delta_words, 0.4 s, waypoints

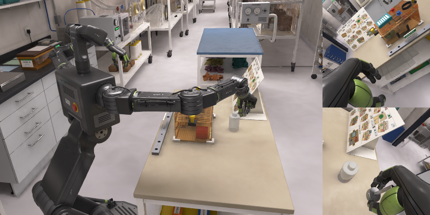R 379 682 1306, -1 100 0, 68 0 74, 26, tips 15 27 124, 24 68 125, 6 68 125, -10 43 56, -22 42 51. L -281 553 1756, 0 100 0, -99 0 16, 34, tips 15 -22 124, 24 -71 125, 6 -71 125, -10 -41 66, -22 -39 59. Base. Camera 1665, -2 44 90, 100 5 0

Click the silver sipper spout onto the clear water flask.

R right 0 tipaway 0 close 15t502519495i498489497m500492497r500500500l501499500 L right 0 tipaway 0 open 1t500501500i500499500m500500500r500500500l500500499 B500500571
